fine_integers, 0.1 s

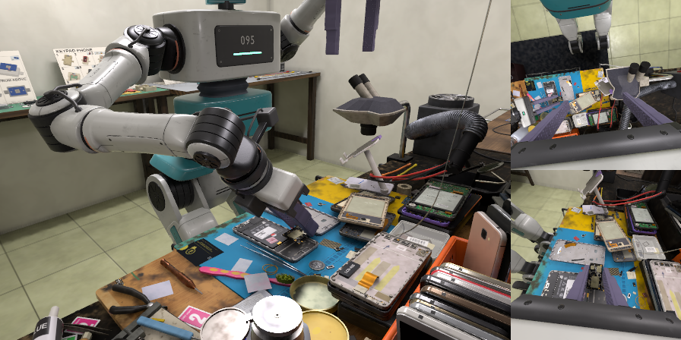R 509 -224 31, 1 67 -75, 100 -1 0, 33. L 440 18 316, 0 0 -100, 0 100 0, 128. Camera 843 -653 341, -67 65 -36, 70 71 -3
50895,-22378,3138,-18081,-17875,-6904,3262,44047,1794,31581,-20,31407,-12,12800

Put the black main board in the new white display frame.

50505,-20158,3944,-18223,-17837,-6841,3089,44053,1794,31582,-16,31403,-13,12800
